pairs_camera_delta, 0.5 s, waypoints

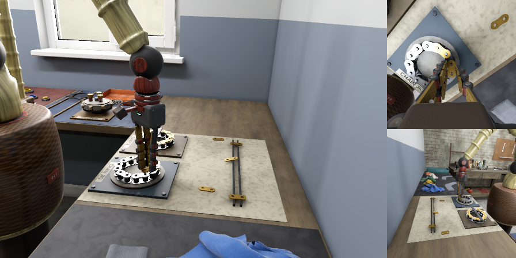R -125 95 811, -4 93 38, 70 29 -65, 20. Base. Camera 1261, 4 -93 -37

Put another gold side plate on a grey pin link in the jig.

position x=+0 y=+3 z=+2 rotation rx=-0.3 ry=-0.3 rz=+0.0 grip=-20 | base forward=+0 left=+0 turn_left=+0.0
